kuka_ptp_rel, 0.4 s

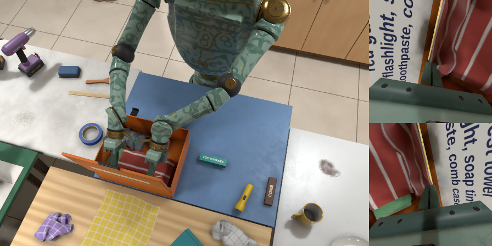R joints 56 14 -45 57 45 -60 -52, 709 -154 162, 67 15 -72, 72 9 69, 2. L joints 70 -8 -79 35 43 -60 -9, 694 -3 157, 70 1 -72, -72 -7 -69, 2. Torso joints 410. Base. Camera 1025 304 1368, -43 -20 -88, -38 92 -2

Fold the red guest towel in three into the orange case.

R: PTP_REL {A1 0.62, A2 -0.68, A3 0.03, A4 -2.02, A5 1.57, A6 -0.82, A7 -0.99}
R: GRIP(2.4)
L: PTP_REL {A1 0.73, A2 -1.01, A3 -1.06, A4 -2.75, A5 3.59, A6 1.14, A7 -14.69}
L: GRIP(1.7)
